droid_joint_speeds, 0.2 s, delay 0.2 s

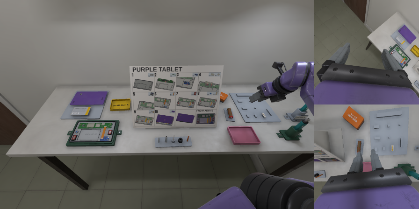R joints 122 121 80 108 46 103 -28, 350 -639 158, 41 -13 -90, -32 -95 -1, 26. L joints 153 87 66 121 45 116 5, 460 410 353, 62 16 -77, 24 -97 0, 94. Torso joints 683. Base. Head -26 46. Camera 123 -35 600, 63 -30 -72, -43 -90 0

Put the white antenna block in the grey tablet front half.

[0.10, -0.13, -0.25, -0.68, 0.10, -0.32, -0.17, 0.72, 0.00, 0.00, 0.00, 0.00, 0.00, 0.00, 0.00, 0.00, 0.000, 0.000, 0.000, 0.00, 0.00, 0.00]
